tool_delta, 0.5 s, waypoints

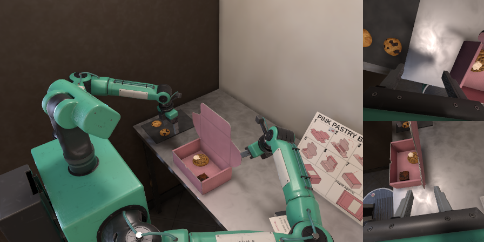R 208 843 883, -35 77 54, 84 0 55, 45. L -117 961 1211, 7 100 6, 62 0 -78, 82. Base. Camera 1083, -4 61 79, 100 7 0

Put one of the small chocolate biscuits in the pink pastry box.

R500500500 L514395541502490485500 B500500500
